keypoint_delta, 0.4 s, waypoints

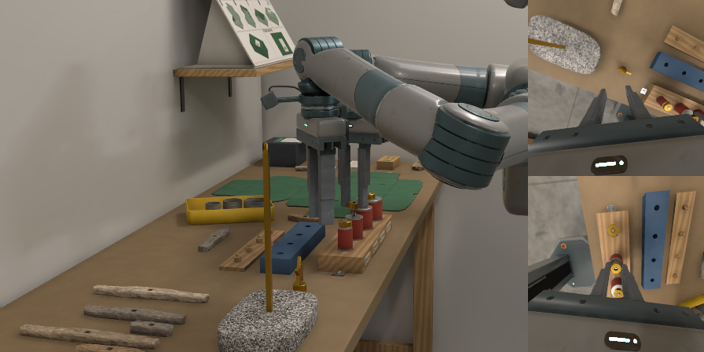R 168 382 1686, 0 100 0, -86 0 50, 25. L 88 347 1440, 0 100 0, -24 0 97, 45. Base. Camera 1290, 0 19 98, 100 2 0

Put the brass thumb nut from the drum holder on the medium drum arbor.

R499505500480501513522501488 L500500500500500500500500500 B500500500
